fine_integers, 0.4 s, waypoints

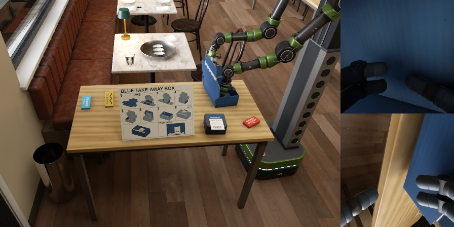R 572 -233 74, 31 60 -74, -25 80 55, 44, tips 0 -31 129, 12 30 131, -12 30 131. L 578 25 9, 3 -45 -89, 24 87 -43, 20, tips 0 18 127, 12 -19 131, -12 -19 130. Base. Camera 1266 1471 1173, -18 -74 -65, -98 21 3
57197,-23257,7406,-1934,26083,8661,4353,0,-3087,12926,1151,2956,13084,-1152,2995,13069,57811,2459,858,3546,29551,-6907,2005,0,1791,12685,1151,-1936,13060,-1152,-1912,13022,0,0,0

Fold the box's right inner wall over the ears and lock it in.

57331,-13622,7932,-2385,25228,11092,4383,0,-3033,12884,1152,2920,13070,-1152,3008,13062,57541,2429,-396,3575,29538,-7140,4559,0,4344,13682,1152,-1974,13008,-1151,-2012,13006,-7,5,-3
